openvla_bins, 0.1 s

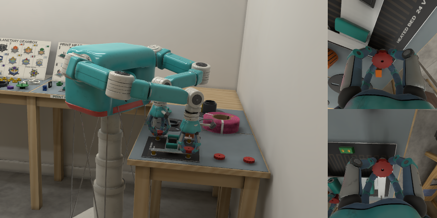R 100 160 1508, -6 96 27, -74 14 -65, 39, tips 0 -26 122, 27 0 122, 0 26 123, -26 0 123. L -25 103 1679, -6 96 28, -41 23 -88, 39, tips 0 26 123, 26 0 122, 0 -26 123, -26 0 122. Base. Camera 1471, 6 -96 -28

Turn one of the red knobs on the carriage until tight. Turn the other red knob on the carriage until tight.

128 128 128 125 169 139 49 128 128 128 128 128 128 128 128 128 128 128 128 128 128 128 125 169 140 48 128 128 128 128 128 128 128 128 128 128 128 128 128 128 128
